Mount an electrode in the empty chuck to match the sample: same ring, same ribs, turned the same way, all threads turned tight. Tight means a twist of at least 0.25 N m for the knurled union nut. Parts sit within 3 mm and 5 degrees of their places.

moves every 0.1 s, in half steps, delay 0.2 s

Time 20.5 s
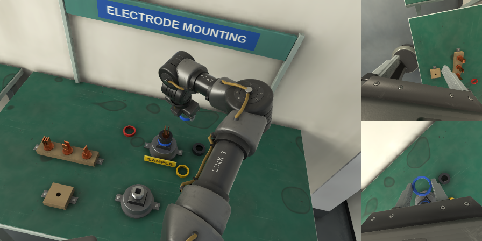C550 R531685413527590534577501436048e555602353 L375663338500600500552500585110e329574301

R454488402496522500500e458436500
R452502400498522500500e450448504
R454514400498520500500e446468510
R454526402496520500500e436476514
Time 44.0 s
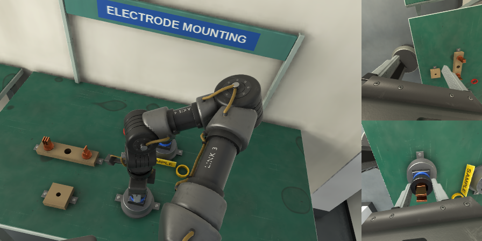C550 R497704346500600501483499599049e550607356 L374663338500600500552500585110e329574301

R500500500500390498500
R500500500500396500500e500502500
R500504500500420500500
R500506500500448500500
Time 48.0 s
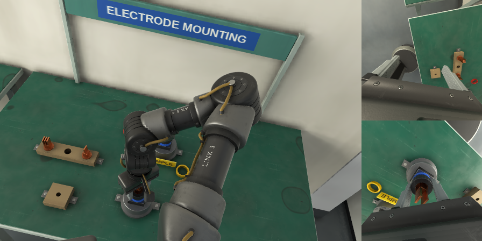C550 R497705346500600501421500439049e548605356 L374663338500600500552500585110e329574301

hold
R500500500500492500500
R500500500500456500500
R500500500500416500500
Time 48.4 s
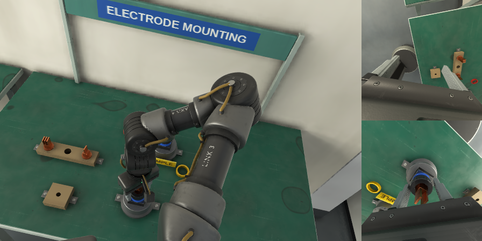C550 R497706346500600501422500437059e548605356 L374663338500600500552500585110e329574301

R502500500500398500500
R500498500502396500500e500498498
R500498500502396498500
R498498500502394498500
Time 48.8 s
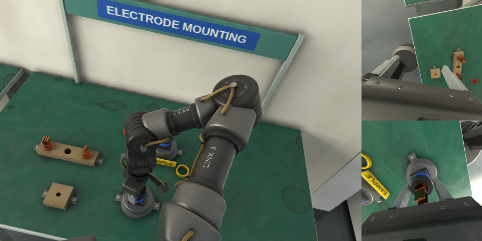C550 R497706346499600501480500402059e549606356 L375663338500600500552500585110e329574300

R498500500500394500500
R500500500500394500500e502498500
R502500500500394498500
R500500500502394498500
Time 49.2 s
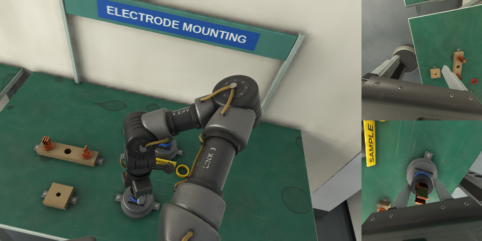C550 R497705346499600500555501416059e549606356 L374663338500600500552500585110e329574300

R500500500502396500500
R500500500500394500500e504498498
R502500498500394500500
R500498500500394500500
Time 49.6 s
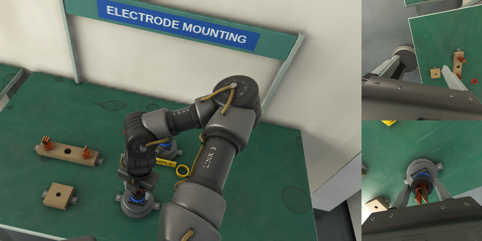C550 R497705346499600500598501479059e549606356 L374663338500600500552500585110e329574301

R500498500502396500500
R500500500502396498500e496500502
R500500500502394498500
R498500500500392500500e498498500
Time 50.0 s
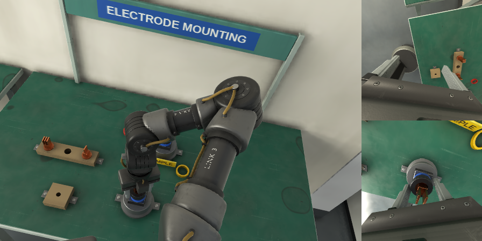C550 R497705346500600501584500554059e550607356 L375663338500600500552500585110e329574300

R500500498500394500500
R500500500500394500500
R500500500500394500500
R500498500500394500500e500496500
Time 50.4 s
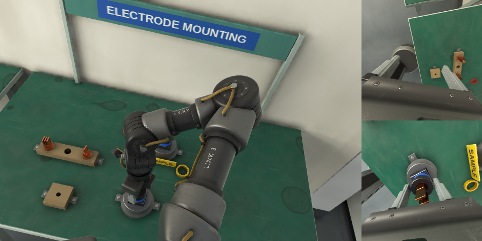C550 R497705346500600500521500598059e550607356 L374663338500600500552500585110e329574300

R500500500502394498500
R500500500502402500500
R500500498500440500500
R502498500500476500500
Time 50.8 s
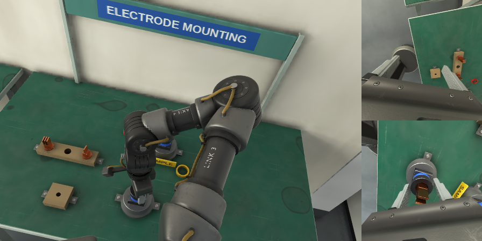C550 R497705346500600501447499585059e550607356 L374663338500600500552500585110e329574301

R500500500
R500500500500500500477
hold
hold
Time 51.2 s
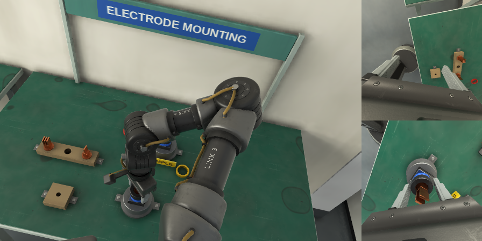C550 R497705346499600501438499579059e550608356 L375663338500600500552500585110e329574301

hold
R500500500500508500500
R500500500500544500500
R500500500500584500500e498496500
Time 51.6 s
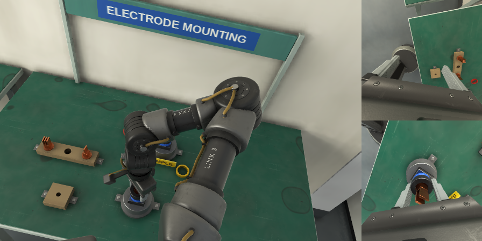C550 R497705346500600500440499580049e550608356 L374663338500600500552500585110e329574301

R500500500500602500500
R500500500500606502500e498492500
R500500498498606502500
R500500498498606502500
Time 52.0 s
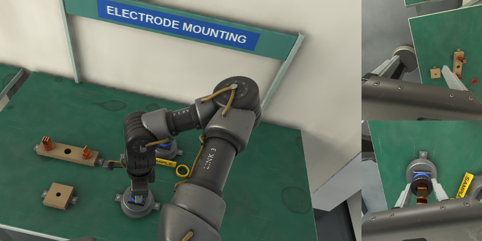C550 R497705346500600501504499600049e549607356 L374663338500600500552500585110e329574300

R500500498498606500500
R500500498498608500500
R500500498498606500500e498496500
R500500498498606502500
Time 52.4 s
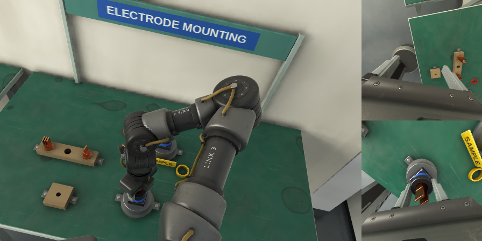C550 R497705346500600501574500567049e549607356 L374663338500600500552500585110e329574301

R500500498500606502500
R500500500500608502500e500494500
R500500500498604502500
R500500500498606502500
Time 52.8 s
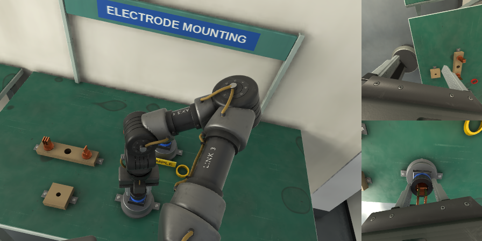C550 R497705346500600501600500495049e549606356 L374663338500600500552500585110e329574301

R500500500500606502500
R500500500500606502500e502498498
R500500500500606502500
R500500500500606502500
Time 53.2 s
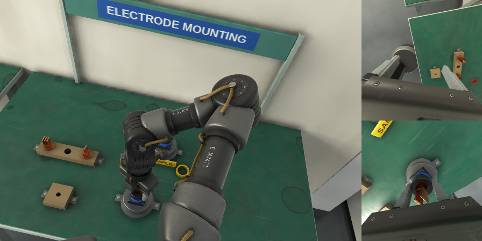C550 R497705346500600500567500426049e549606356 L375663338500600500552500585110e329574301

R500500498500606502500e500496500
R500500498500606502500
R500500498500606502500
R500500498500608500500
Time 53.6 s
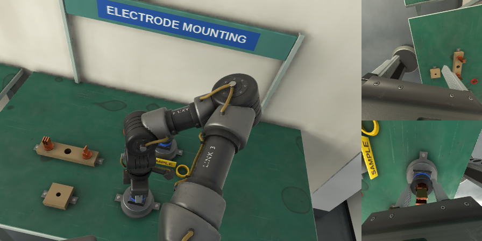C550 R497705346500600500496500400049e549605356 L374663338500600500552500585110e329574301

R500500498500606500500e496496500
R500500498500598500500
R500500498500562500500
R500500498500524500500
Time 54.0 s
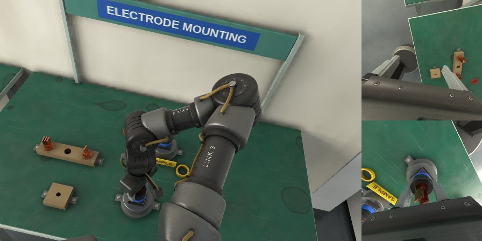C550 R497705346500600500427500431049e549605356 L375663338500600500552500585110e329574300

hold
hold
R500500498500500500510
hold
hold
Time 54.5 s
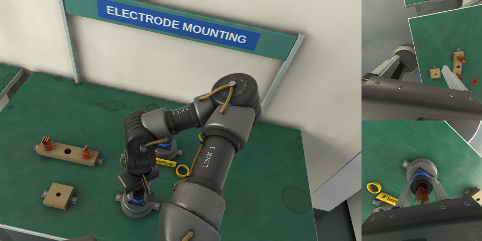C550 R497705346500600500420500440049e549605356 L374663338500600500552500585110e329574300

hold
R500500500500492500500
R500500500500456500500
R500500500502416500500
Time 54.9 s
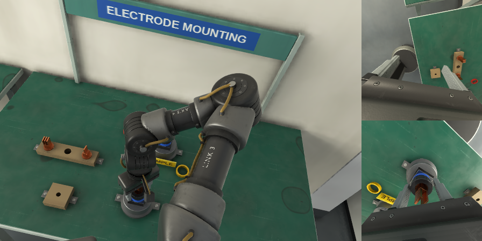C550 R497705346500600500421500439059e549605356 L374663338500600500552500585110e329574300

R500498500502398500500e500498500
R500498500500394500500
R498500502500394500500
R500502500500394498500e498498502
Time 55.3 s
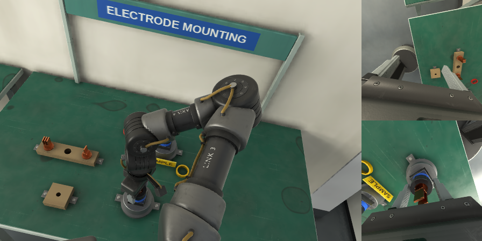C550 R497705346500600501469501405059e549606356 L375663338500600500552500585110e329574301

R500500500502394498500
R500498500502394500500
R500498500500396500500
R500500500500396500500e500498500
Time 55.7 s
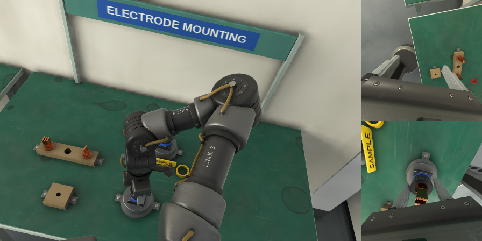C550 R497706346500600501546501411059e549606356 L374663338500600500552500585110e329574301

R500500500502394500500
R500500500502394500500
R500500500500394498500
R500500500500394498500e498502500
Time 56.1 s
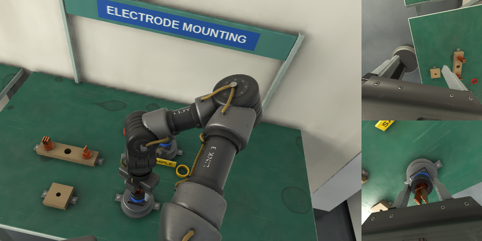C550 R497705346499600501595501469059e550606356 L375663338500600500552500585110e329574301

R500500500502394500500
R500500498502394500500e500498500
R500498500500394500500
R500500500500394500500
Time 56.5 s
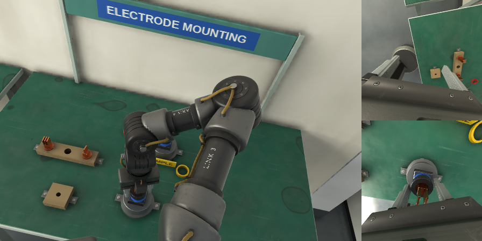C550 R497705346499600501589500545059e549607356 L374663338500600500552500585110e329574300

R500502500500394500500e502502500
R500500500502394498500
R500498500502394498500
R500500498500394500500
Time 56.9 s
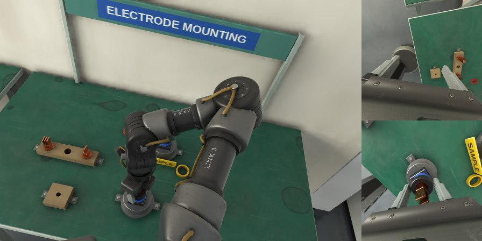C550 R497706346499600500531500595059e549607356 L375663338500600500552500585110e329574301

R500500500500394500500e502498498
R500500500500402500500
R500498500500438500500
hold
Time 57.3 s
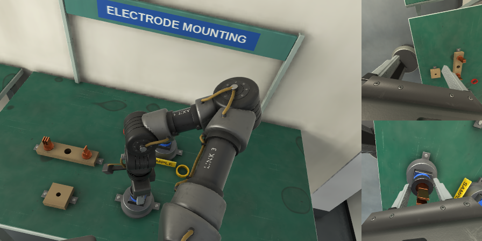C550 R497706346500600501455499589059e550607356 L375663338500600500552500585110e329574300

hold
R500500500500500500477
hold
hold
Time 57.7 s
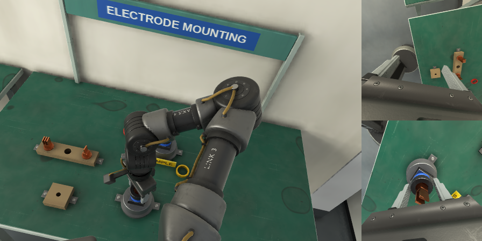C550 R497705346499600500439499580059e550607356 L374663338500600500552500585110e329574300

hold
R500500498500508500500
R500500498500544500500
R500500498500584500500
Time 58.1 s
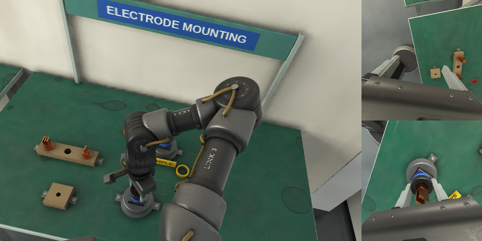C550 R497705346499600500440499580049e550607356 L374663338500600500552500585110e329574300

R500500498500602500500e496496502
R500500498500604500500
R500502498498608502500
R500500498498608502500e502498498
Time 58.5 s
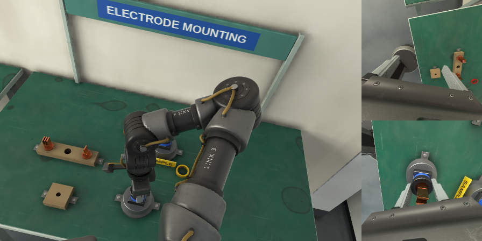C550 R497705346500600501495499600049e549607356 L375663338500600500552500585110e329574301

R500500498500606502500
R500500498498606500500
R500500498498606500500e498498500
R500500498498606502500
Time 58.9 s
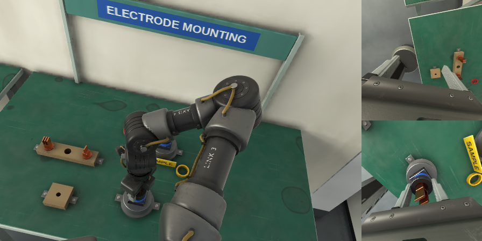C550 R497705346499600501567500574049e550607356 L375663338500600500552500585110e329574301

R500500498500606502500
R498500498498606502500e500498500
R498500498498606502500
R498500498500606502500
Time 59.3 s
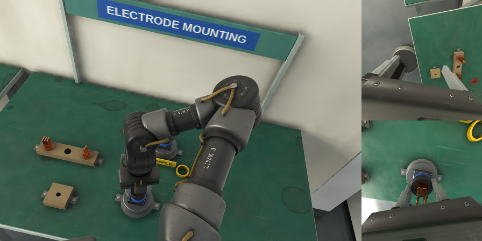C550 R497705346500600501600500504049e549607356 L374663338500600500552500585110e329574300

R500500498500606502500e502500498
R500500498500606502500
R500500498500606502500
R500500500500606504500e504496498
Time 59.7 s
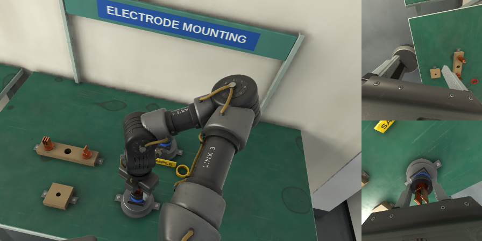C550 R497706346500600501574500433049e548606356 L374663338500600500552500585110e329574300

R500500500500606504500
R500500500500608502500
R498500500500606502500
R498500500500606502500e500498498
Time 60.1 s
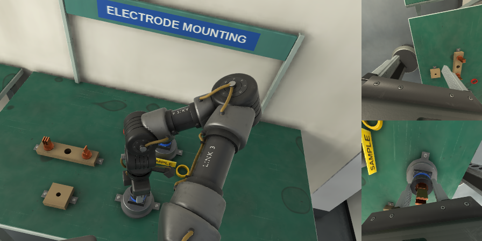C550 R497706346500600500504500400049e549606356 L374663338500600500552500585110e329574301

R500500500500606502500
R500500500500600502500
R500500498500562500500
R500500498500522500500
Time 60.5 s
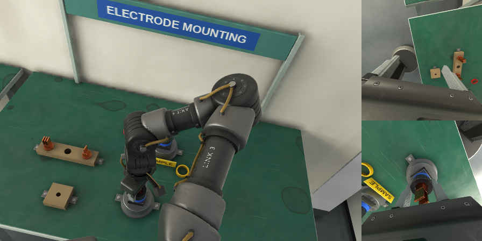C550 R497706346500600500433500426049e549606356 L374663338500600500552500585110e329574300

R500500498500504500500
hold
hold
R500500498500500500510
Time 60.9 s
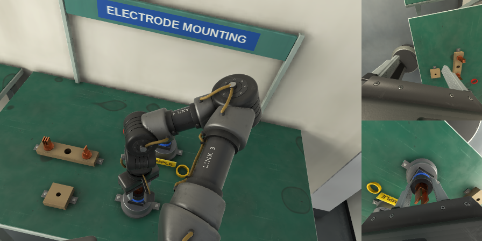C550 R497706346500600501420500440049e549606356 L374663338500600500552500585110e329574300

hold
hold
R500500500
R500500500500492500500
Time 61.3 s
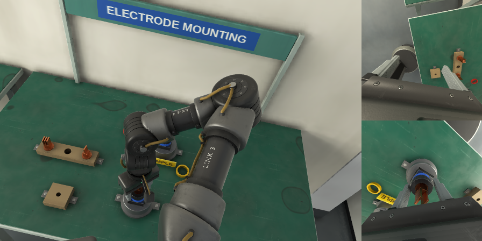C550 R497706346500600500420500440059e549606356 L374663338500600500552500585110e329574300

R500500500500456500500e498496500
R500500500500416500500
R500500502502398500500
R500500500502394500500e500500500
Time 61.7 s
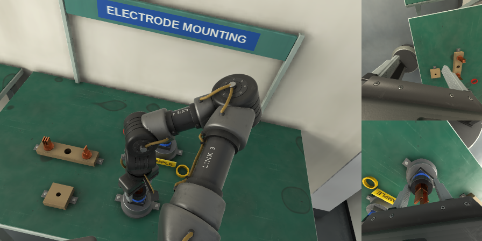C550 R497706346500600500443500418059e549606356 L374663338500600500552500585110e329574300

R500500500500394500500
R500498500500394498500
R500500500502394498500
R498500500502394500500e498500500
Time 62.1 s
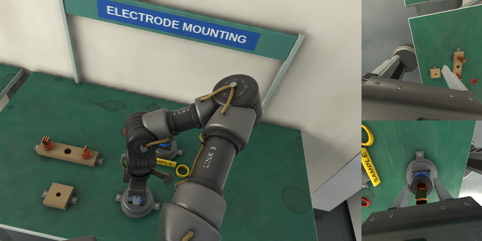C550 R497706346500600500517500401059e549606356 L374663338500600500552500585110e329574301

R500500500500394500500
R500498500500394500500
R500500500502394500500e500498500
R502500500502394498500
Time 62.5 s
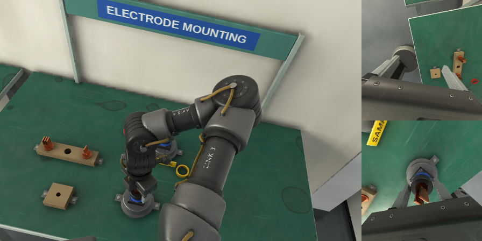C550 R497706346499600500582501443059e550607356 L374663338500600500552500585110e329574300

R500500500502394498500
R498500498500394500500
R500500498500394500500e502498500
R502500500500394500500
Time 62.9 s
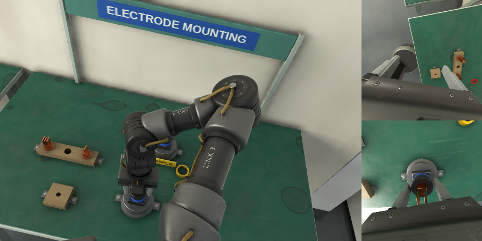C550 R497706346499600500598500517059e549607356 L374663338500600500552500585110e329574300

R500500500502394500500
R500500500502396500500
R500500500500394498500e498496502
R500500500500394498500
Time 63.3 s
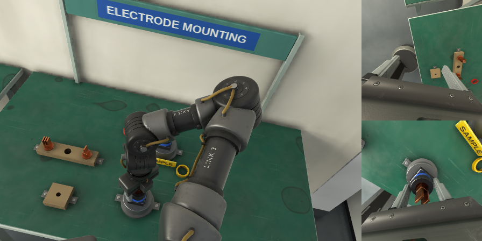C550 R497706346499600501557500582059e550608356 L374663338500600500552500585110e329574301

R500498500502392500500
R500500500500394500500
R500500500500396500500e498502498
R500500500500402500500
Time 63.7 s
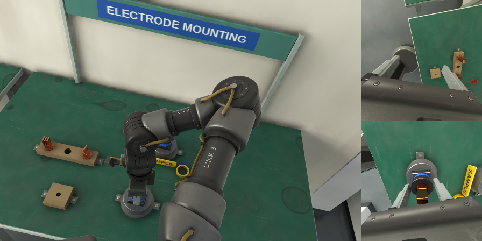C550 R497706346500600500482500598059e550608356 L374663338500600500552500585110e329574301

R500498500500436500500
hold
hold
R500502500500500500477
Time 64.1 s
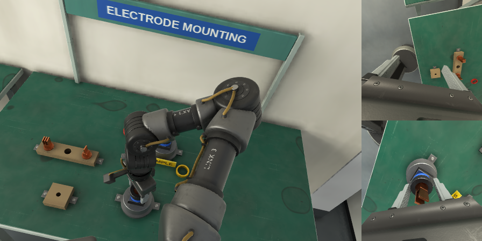C550 R497706346499600500439500579059e550608356 L374663338500600500552500585110e329574300

hold
hold
hold
hold
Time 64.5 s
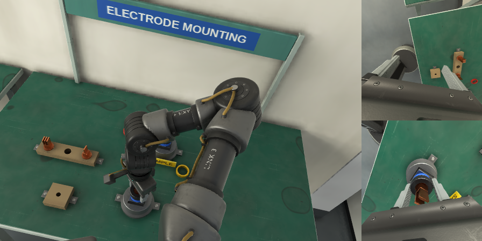C550 R497706346500600500439500579049e550608356 L374663338500600500552500585110e329574300

hold
R500498498500508500500
R500498498500546500500
R500498498500588500500e494492502
R500498500500606500500
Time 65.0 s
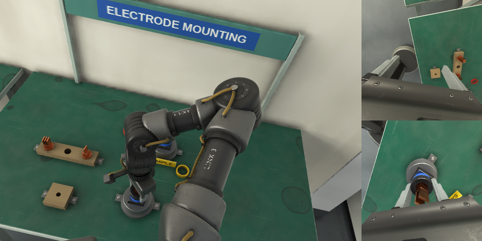C550 R497706346500600500451500587049e550608356 L375663338500600500552500585110e329574300

R500500500500608500500
R500498500500610500500
R500498498500610502500e500496498
R500498498500610502500
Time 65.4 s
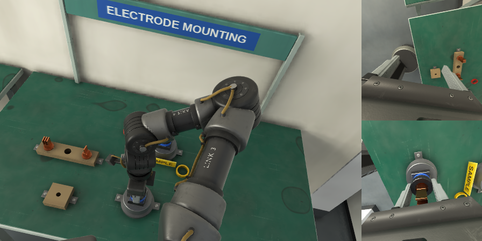C550 R497706346500600500528500596049e549608356 L374663338500600500552500585110e329574301

R500498498500610502500
R500498498498610500500e498496500
R500498498498612502500
R500500498498612502500
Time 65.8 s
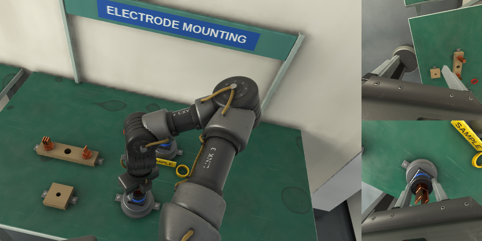C550 R497706346500600501589500545049e549607356 L375663338500600500552500585110e329574300

R500500498498612502500e500494500
R498500498498610502500
R498500500498612502500
R498500500500612502500
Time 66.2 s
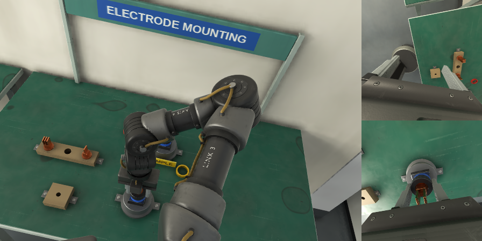C550 R497706346500600501594500466049e549606357 L374663338500600500552500585110e329573301

R500500500500610502500
R500500500500612504500e504494496
R500500500500612502500
R500500500500610502500
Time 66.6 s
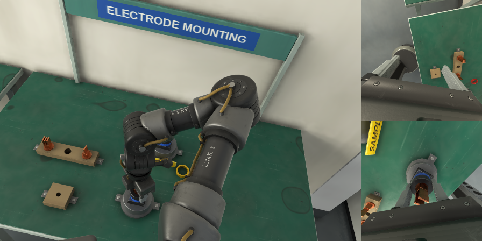C550 R497706346500600500538500408049e549606357 L375663338500600500552500585110e329574301

R500500500502610502500
R500500500502610502500
R500500500500604502500e502496498
R500500500500566502500
